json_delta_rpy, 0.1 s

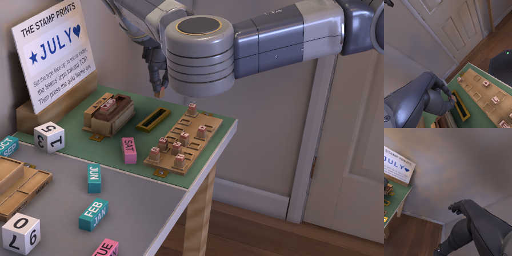R 442 -100 1151, 0 0 -100, 100 0 0, 96, tips 15 -12 123, 21 106 124, 4 106 125, -13 107 122, -28 104 102. L 492 208 896, 0 0 -100, -5 100 0, 1, tips 15 -34 124, 16 -57 126, 6 -45 63, -10 -42 56, -22 -42 51. Camera -199 1134 1451, 48 -73 -49, -81 -59 9

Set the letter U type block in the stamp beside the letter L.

{"left": {"position": {"x": 6.1, "y": 3.9, "z": 0.5}, "rotation": {"roll": 0.0, "pitch": 0.1, "yaw": 8.4}, "grip": 0.00}}
